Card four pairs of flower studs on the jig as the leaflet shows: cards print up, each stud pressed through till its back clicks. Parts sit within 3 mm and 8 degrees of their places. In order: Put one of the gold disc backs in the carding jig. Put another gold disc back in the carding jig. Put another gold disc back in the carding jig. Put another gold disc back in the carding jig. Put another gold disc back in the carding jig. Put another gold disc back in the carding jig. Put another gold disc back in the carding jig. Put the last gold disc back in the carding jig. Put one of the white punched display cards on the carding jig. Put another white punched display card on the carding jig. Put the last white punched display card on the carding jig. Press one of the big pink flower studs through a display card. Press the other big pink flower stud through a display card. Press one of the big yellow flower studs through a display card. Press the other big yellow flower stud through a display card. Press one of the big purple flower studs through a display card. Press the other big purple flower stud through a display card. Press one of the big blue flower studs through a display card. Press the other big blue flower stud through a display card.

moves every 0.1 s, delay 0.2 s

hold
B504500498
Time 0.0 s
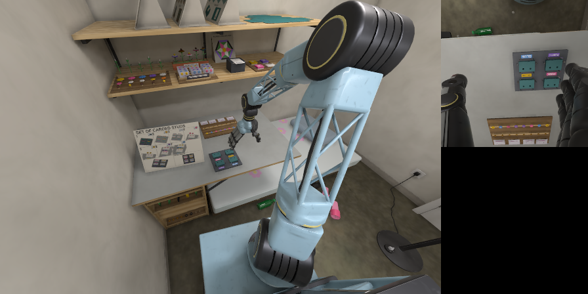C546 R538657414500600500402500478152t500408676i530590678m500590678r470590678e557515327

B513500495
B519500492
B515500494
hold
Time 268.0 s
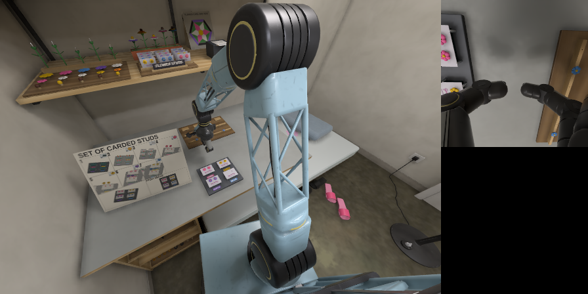C546 R476657407497600505455495589019t500477658i530624657m500520660r470624657e518514324

R473504539
R477506532
R483508525
R490511515501500500500
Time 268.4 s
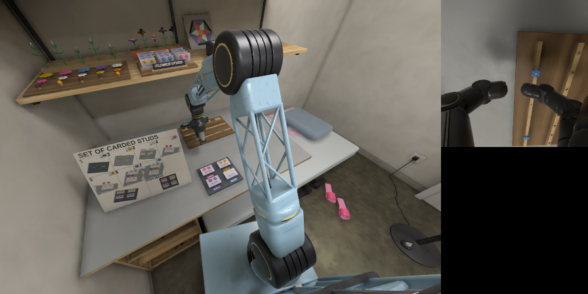C546 R465659424497600505455495589019t500477658i530624657m500520660r470624657e511524337

R496513506
R499511501
R500507500
hold
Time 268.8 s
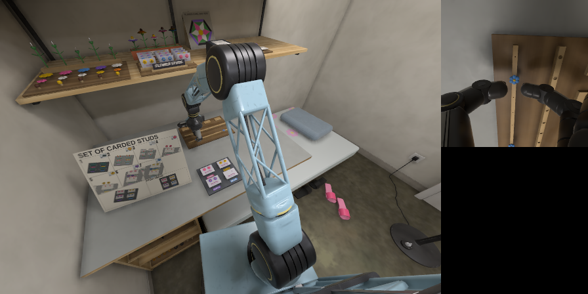C546 R460663432498600505455495589019t500477658i530624657m500520660r470624657e507530344

hold
hold
hold
R500502500
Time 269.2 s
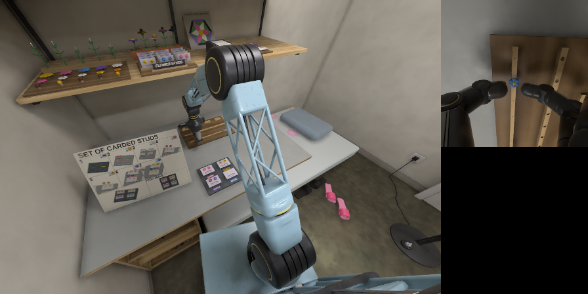C546 R460665432497600505455494589019t500477658i530624657m500520660r470624657e507531344

R500503501
R500505501
R500506501
R500505500
hold
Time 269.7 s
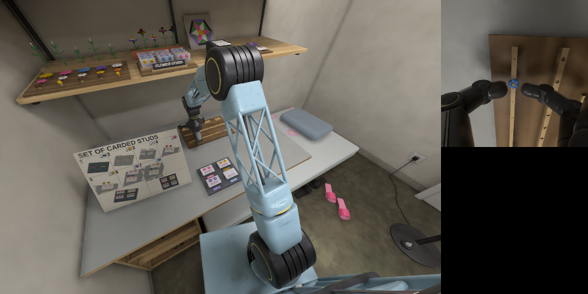C546 R460666432497600505455494589019t500477658i530624657m500520660r470624657e506531345

R500500500
R500500500t500502500m500498500
Rt500505500m500495500
hold
Rt500504500m500495500
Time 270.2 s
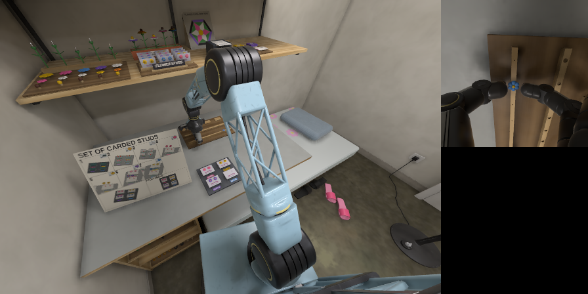C546 R460668432497600505455494589018t500478658i530624657m500520660r470624657e506532346

Rt500499500m500499499
Rt500500499i500498502m500497498r500497503
Ri500496503r500495505
Rt500502499i500495504r500493506
